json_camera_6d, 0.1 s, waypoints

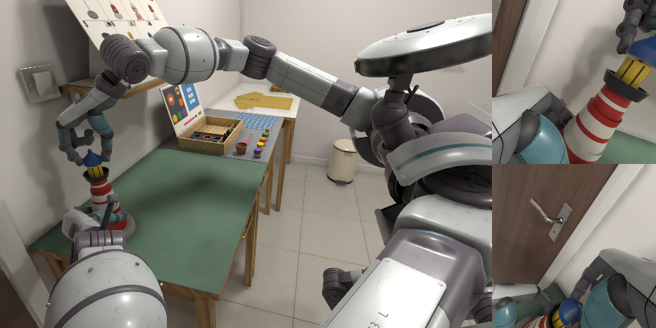R -380 -18 646, -3 87 49, -97 10 -23, 19, tips 18 32 153, 26 87 155, 9 55 87. L -387 140 723, 4 1 100, 100 8 -4, 65, tips 25 -15 153, 31 -98 154, 6 -102 154. Base. Camera 1359, 3 -87 -49
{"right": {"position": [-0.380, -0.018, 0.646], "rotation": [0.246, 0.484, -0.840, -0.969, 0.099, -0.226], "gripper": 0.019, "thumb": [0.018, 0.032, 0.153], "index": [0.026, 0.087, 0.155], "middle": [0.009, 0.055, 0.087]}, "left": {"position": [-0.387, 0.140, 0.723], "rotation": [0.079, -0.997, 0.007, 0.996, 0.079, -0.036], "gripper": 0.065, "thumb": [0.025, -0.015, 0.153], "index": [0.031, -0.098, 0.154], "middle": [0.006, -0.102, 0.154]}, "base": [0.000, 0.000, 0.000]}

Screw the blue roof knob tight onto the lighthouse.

{"right": {"position": [-0.381, -0.018, 0.645], "rotation": [0.244, 0.484, -0.840, -0.969, 0.104, -0.222], "gripper": 0.023, "thumb": [0.021, 0.028, 0.153], "index": [0.021, 0.093, 0.155], "middle": [0.009, 0.055, 0.086]}, "left": {"position": [-0.388, 0.150, 0.729], "rotation": [0.061, -0.998, 0.014, 0.997, 0.061, -0.042], "gripper": 0.050, "thumb": [0.023, -0.043, 0.149], "index": [0.029, -0.080, 0.151], "middle": [0.006, -0.092, 0.153]}, "base": [0.000, 0.000, 0.000]}
